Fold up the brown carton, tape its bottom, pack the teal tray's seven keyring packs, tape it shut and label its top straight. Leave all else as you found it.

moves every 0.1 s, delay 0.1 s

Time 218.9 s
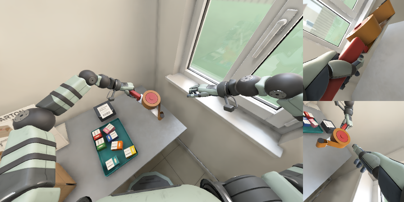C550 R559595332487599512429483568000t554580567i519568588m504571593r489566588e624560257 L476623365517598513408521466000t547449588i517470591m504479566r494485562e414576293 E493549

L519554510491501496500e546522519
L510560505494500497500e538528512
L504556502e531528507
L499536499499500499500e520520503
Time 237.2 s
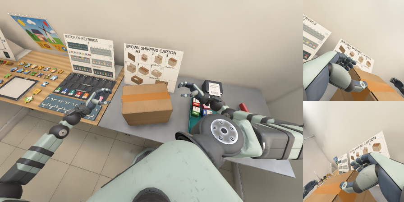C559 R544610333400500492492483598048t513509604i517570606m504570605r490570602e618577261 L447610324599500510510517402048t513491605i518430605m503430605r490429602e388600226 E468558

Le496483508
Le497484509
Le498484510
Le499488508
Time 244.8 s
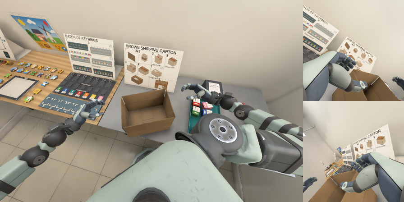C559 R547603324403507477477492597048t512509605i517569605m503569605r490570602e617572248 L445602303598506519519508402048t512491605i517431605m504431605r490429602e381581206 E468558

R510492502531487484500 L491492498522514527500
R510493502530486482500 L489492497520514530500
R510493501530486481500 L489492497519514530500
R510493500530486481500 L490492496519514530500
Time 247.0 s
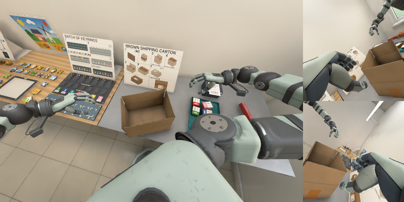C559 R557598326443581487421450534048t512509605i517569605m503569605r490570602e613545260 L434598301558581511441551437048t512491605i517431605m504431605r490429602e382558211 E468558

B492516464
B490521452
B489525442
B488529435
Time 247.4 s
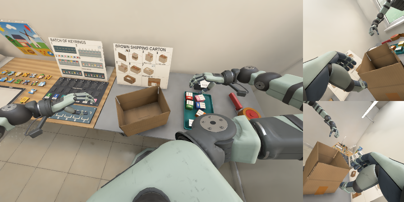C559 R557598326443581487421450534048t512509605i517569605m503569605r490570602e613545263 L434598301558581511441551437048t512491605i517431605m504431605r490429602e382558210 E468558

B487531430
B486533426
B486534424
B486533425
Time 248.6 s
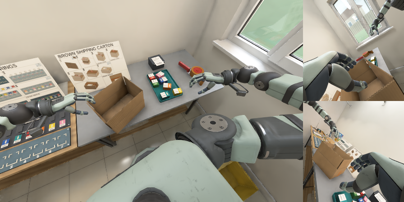C559 R557598327443581487421450534048t512509605i517569605m503569605r490570602e613545262 L434598301558581512441551437048t512491605i517431605m504431605r490429602e382558213 E468558

hold
hold
hold
hold
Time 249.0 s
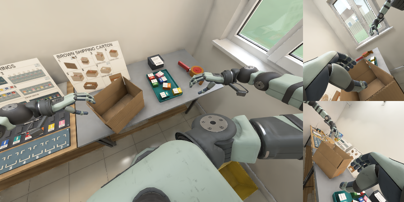C559 R557598326443581487421450534048t512509605i517569605m503569605r490570602e613545260 L434598301558581511441551437048t512491605i517431605m504431605r490429602e382558212 E468558

hold
hold
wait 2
R500501500
R499503502500501501500
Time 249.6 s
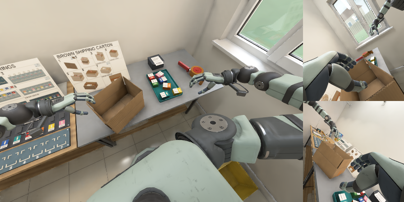C559 R557598326443581487421450534048t512509605i517569605m503569605r490570602e613545260 L434598301558581511441551437048t512491605i517431605m504431605r490429602e382558212 E468558

R499507504500502503500e505514504
R498512507499502504500e507520508
R496516511499502504500e507523513
R493520514499502505500e507528516
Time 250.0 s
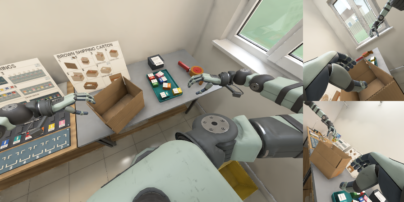C559 R556603329439578488424446536048t512509605i517569605m503569605r490570602e615550262 L434598301558581511441551437048t512491605i517431605m504431605r490429602e382558212 E468558

R488524515498501505500e506531520
R484526517498500504500e504531524
R479528518498499503500e501531529
R474529519498498501500e497531534
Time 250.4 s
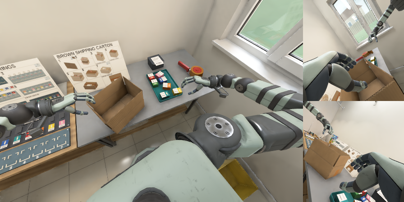C559 R550613337433573486428442539048t512509605i517569605m503569605r490570602e618563271 L434598301558581511441551437048t512491605i517431605m504431605r490429602e382558212 E468558

R470528519498497498500e493527537
R468527519499495496500e488521541
R467525519500494494500e484515543
R468522519502493491500e481511543
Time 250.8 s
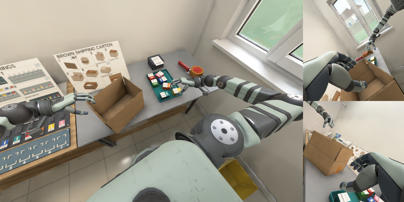C559 R537626346437575479424446536048t512509605i517569605m503569605r490570602e615575287 L434598301558581511441551437048t512491605i517431605m504431605r490429602e382558212 E468558

R472518520504493488500e478503540
R477514521506493486500e477494539
R483509523508494484500e476487535
R489505524509495483500e477483531 Le501500501
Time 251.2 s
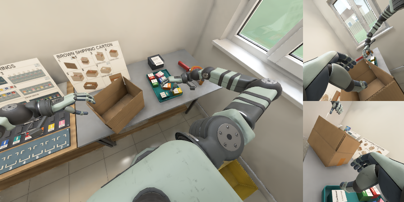C559 R526635356457588479410462522048t512509605i517569605m503569605r490570602e603575308 L435598301558581511441551437048t512491605i517431605m504431605r490429602e382558211 E468558

R496499526510496483500e478478525
R503494527511497483500e479475520
R507491526511498484500e480474516
R510487525510499485500e483475512
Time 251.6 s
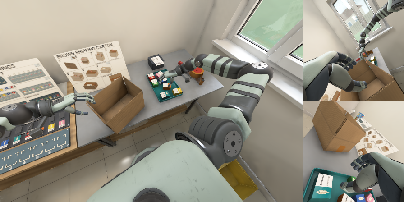C559 R526634367479597490403480514048t512509605i517569605m503569605r490570602e597568316 L435598301558581511441551437048t512491605i517431605m504431605r490429602e382558211 E468558

R511486522509500487500e486478508
R511487518508500489500e489481505
R510488513506500492500e490484504
R507490508504500495500
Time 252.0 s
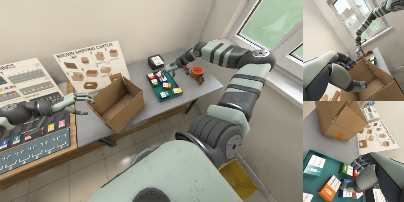C559 R532629377497600502401497512048t512509605i517569605m503569605r490570602e591558319 L435598301558581511441551437048t512491605i517431605m504431605r490429602e382558211 E468558

R504495504502501497500
hold
R500499499
hold
hold
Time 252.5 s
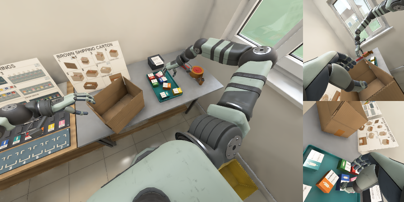C559 R533627379501600505401500513048t512509605i517569605m503569605r490570602e590555319 L435598301558581511441551437048t512491605i517431605m504431605r490429602e382558211 E468558

hold
Rt500499500i501502500m500501500r500501500 L484499484498489503500
Rt500495500i501505500m500505500r500504500 L468499470495478506500
Rt500492500i500508500m500508500r500508500 L462498463495474507500
Rt500490500i500510500m500511500r500510500 L462498463495473507500
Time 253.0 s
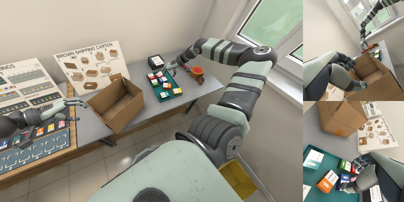C559 R533627379501600505401500513053t512506605i518572605m503572605r490573602e590555319 L425598293550585519454545423048t512491605i517431605m504431605r490429602e382558199 E468558

Rt500489500i500510500m500511500r500511500 L463499466494473507500
Ri500507500 L466500470494476506500
Ri500504500 L479500482496486504500
L493499493498495502500
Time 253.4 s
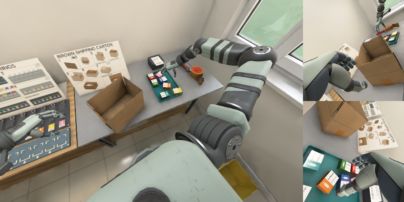C559 R533627380501600505401500513077t512494605i518584605m503584605r489584603e590555320 L409598281533590529482536408048t512491605i517431605m504431605r490429602e387568176 E468558

L499499499
hold
hold
hold
R501518498501499500500
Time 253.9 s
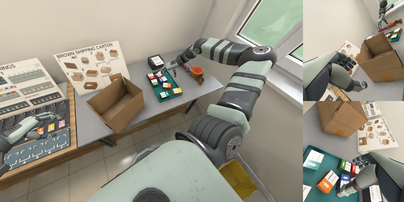C559 R533627379501600505401500513078t512494605i518585605m503585605r489585602e590555320 L409598280531591528483534408048t512491605i517431605m504431605r490429602e388569175 E468558

R501537498
R501545499
R501541499
R501525498
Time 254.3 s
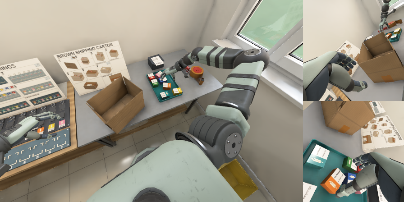C559 R533643379501600505401500512078t512494605i518585605m503585605r489585602e587561323 L409598280531591528483534408048t512491605i517431605m504431605r490429602e388569175 E468558

R500508498
hold
hold
R501511501
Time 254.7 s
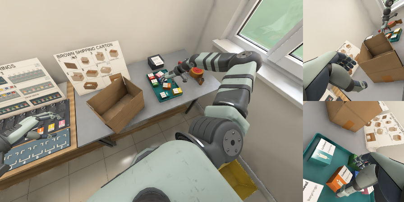C559 R534647379501600505401500512078t512494605i518585605m503585605r489585602e587562324 L409598280531591528483534408048t512491605i517431605m504431605r490429602e388569175 E468558

R501523502
R501528501
R500526500
R500515499
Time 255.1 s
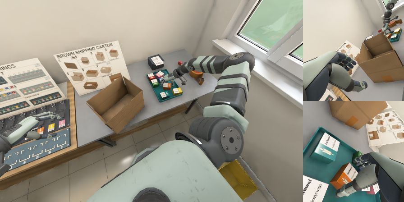C559 R534655380501600505401500512078t512494605i518585605m503585605r489585602e584565326 L409598280531591528483534408048t512491605i517431605m504431605r490429602e388569175 E468558

R501504499
hold
hold
R500499499t501501500i500498500m501498500r500499500
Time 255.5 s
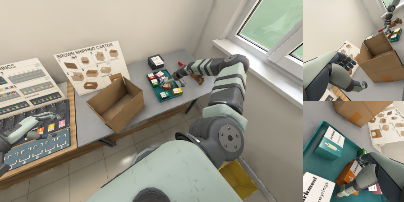C559 R534660380501600506401500512078t512494605i518585605m503585605r489585602e582567327 L409598280531591528483534408048t512491605i517431605m504431605r490429602e388569175 E468558

Rt501504500i500495500m501495500r500496500
Rm500495500
Rt500504500i500496500m500495500r500496500
Rt500504500i500496500m500495500r500496500
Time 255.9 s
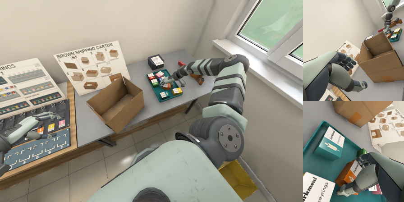C559 R534660380501600506401500512069t513498605i518580605m503580605r490581602e582567327 L409598280531591528483534408048t512491605i517431605m504431605r490429602e388569175 E468558

Rt500504500i500496500m500495500r500496500
Rt500504500i500496500m500495500r500496500
Rt500504500i500496500m500495500r500496500
Rt500501500i500496500m500499500r500496500
Rt500499500i500501500r500495500
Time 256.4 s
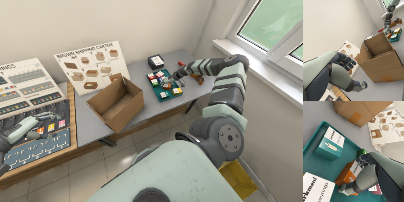C559 R534660380501600506401500512060t513502605i518574605m503574605r490575602e582567327 L409598280531591528483534408048t512491605i517431605m504431605r490429602e388569175 E468558

Rt500506500i500498500m500499500r500495500
Rt500512500i500495500m500497500
R500495499t500516500i500492500m500495500r500498500
R497473498
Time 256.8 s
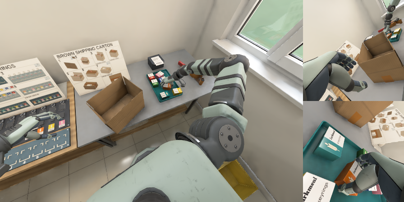C559 R534659380501600505401500512058t514503605i518574605m503574605r489573602e582567327 L409598280531591528483534408048t512491605i517431605m504431605r490429602e388569175 E468558

R493449497500498500500t500515500i500491500m500495500e510479491
R484442493500494500500m500495499
R473447489500490500500t499515499
R462454487500486499500
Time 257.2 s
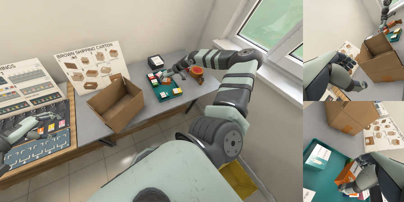C559 R527637378500600506400500504057t514503605i518573605m503573605r489573602e585557324 L409598280531591528483534408048t512491605i517431605m504431605r490429602e388569175 E468558

R454459485500483499500
R450462483500482500500
R448463482500481500500
R448464482500481500500
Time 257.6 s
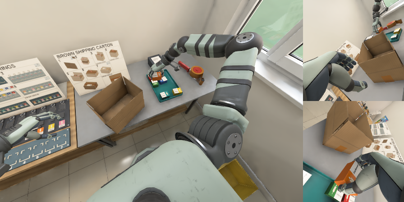C559 R505620371499600506403501477057t513503604i518573605m503573605r489573602e572546327 L409598280531591528483534408048t512491605i517431605m504431605r490429602e388569175 E468558

R448464482500481500500
R449468479499482500500
R449473475499484499500e458490503
R451480469499486498500
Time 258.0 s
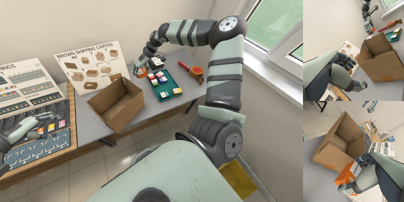C559 R485608363499600505411501454057t513503604i518573605m503573605r489573602e559539328 L409598280531591528483534408048t512491605i517431605m504431605r490429602e388569175 E468558

R453487463499489497500
R455494457500491496500
R457500453500493495500
R459506453499494495500
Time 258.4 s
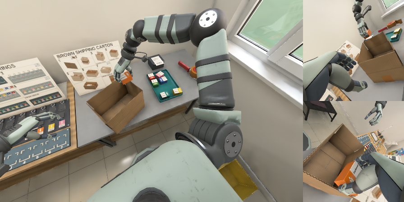C559 R464604346504600504420506440057t513503604i518573605m503573605r489573602e542535327 L409598280531591528483534408048t512491605i517431605m504431605r490429602e388569175 E468558

R462512457499494496500
R467522463499493499500
R472533470500493502500e470522503
R478545477500493504500
